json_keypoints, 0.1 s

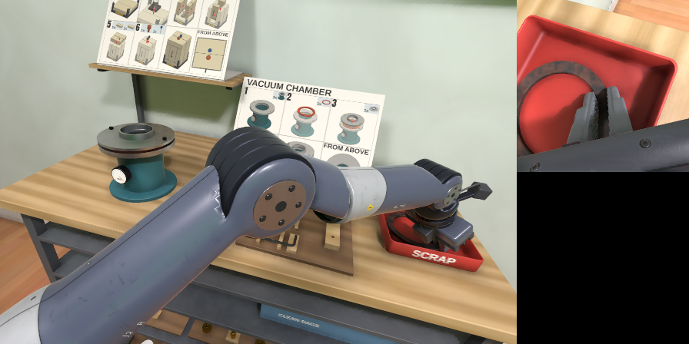R 404 -693 20, 26 -55 -79, -90 -43 0, 14. Base. Camera -46 -267 405, 88 -2 -48, 2 -100 8
{"arm": {"points": [372.5, -626.4, 114.5, 419.0, -685.6, 19.6, 388.4, -700.1, 19.7]}, "base": [0.0, 0.0, 0.000]}

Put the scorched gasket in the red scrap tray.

{"arm": {"points": [373.1, -626.3, 114.7, 426.2, -682.2, 19.6, 382.1, -703.0, 19.8]}, "base": [-0.1, -0.1, 0.000]}
